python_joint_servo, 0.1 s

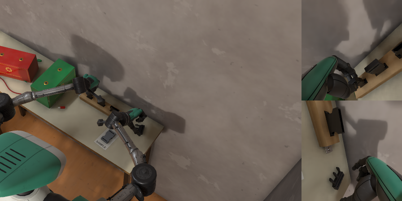R joints 95 22 -99 80 34 -75 41, 665 -114 849, 19 -58 -79, 95 31 1, 54, tips 15 0 125, 15 93 125, 6 43 74, -10 40 66, -21 39 60. L joints 82 33 -72 80 39 -75 41, 676 184 870, 1 23 -97, -100 2 -1, 7, tips 15 -35 124, 24 -57 126, 6 -57 125, -10 -43 56, -22 -42 51. Torso joints 198. Camera -225 -524 2455, 53 23 -82, 51 -86 9
right.servo_j([1.650, 0.387, -1.722, 1.404, 0.588, -1.312, 0.721])
right.gripper.move(0.054)
right.move_thumb(0.015, 0.000, 0.125)
right.move_index(0.015, 0.093, 0.125)
right.move_middle(0.006, 0.043, 0.074)
right.move_ring(-0.010, 0.040, 0.066)
right.move_little(-0.021, 0.039, 0.060)
left.servo_j([1.438, 0.583, -1.249, 1.393, 0.684, -1.313, 0.712])
left.gripper.move(0.007)
left.move_thumb(0.015, -0.035, 0.124)
left.move_index(0.024, -0.057, 0.126)
left.move_middle(0.006, -0.057, 0.125)
left.move_ring(-0.010, -0.043, 0.056)
left.move_little(-0.022, -0.042, 0.051)
torso.move(0.198)

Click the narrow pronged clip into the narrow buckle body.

right.move_thumb(0.015, -0.001, 0.124)
right.move_index(0.015, 0.094, 0.125)
right.move_ring(-0.010, 0.040, 0.065)
left.servo_j([1.440, 0.583, -1.247, 1.393, 0.686, -1.316, 0.710])
left.gripper.move(0.006)
left.move_thumb(0.016, -0.035, 0.124)
left.move_ring(-0.010, -0.043, 0.055)
